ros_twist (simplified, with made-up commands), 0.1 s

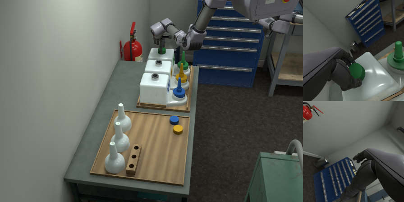R 310 -300 329, 56 -32 -77, 83 26 49, 96, tips 15 -12 123, 26 105 124, 5 106 125, -16 106 122, -40 102 103. L 526 303 195, 0 0 -100, -87 50 0, 44, tips 17 -17 124, 23 -77 125, 5 -76 125, -12 -43 56, -28 -40 50. Base. Camera -1146 997 1234, 73 -27 -63, -36 -93 -1

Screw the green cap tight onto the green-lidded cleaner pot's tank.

right_twist: {linear: {x: 0.000, y: 0.000, z: 0.000}, angular: {x: 0.00, y: 0.00, z: 0.00}}
right_gripper: {position: 0.096}
right_thumb: {thumb_x: 0.000, thumb_y: 0.000, thumb_z: 0.000}
right_index: {index_x: 0.000, index_y: 0.000, index_z: 0.000}
right_middle: {middle_x: 0.000, middle_y: 0.000, middle_z: 0.000}
right_ring: {ring_x: 0.000, ring_y: 0.000, ring_z: 0.000}
right_little: {little_x: 0.000, little_y: 0.000, little_z: 0.000}
left_twist: {linear: {x: 0.000, y: -0.003, z: 0.000}, angular: {x: 0.11, y: 0.04, z: -0.56}}
left_gripper: {position: 0.029}
left_thumb: {thumb_x: 0.000, thumb_y: 0.000, thumb_z: 0.000}
left_index: {index_x: 0.000, index_y: 0.000, index_z: 0.000}
left_middle: {middle_x: 0.000, middle_y: 0.000, middle_z: 0.000}
left_ring: {ring_x: 0.000, ring_y: 0.000, ring_z: 0.000}
left_little: {little_x: 0.000, little_y: 0.000, little_z: 0.000}
cmd_vel: {linear: {x: 0.000, y: 0.000}, angular: {z: 0.00}}
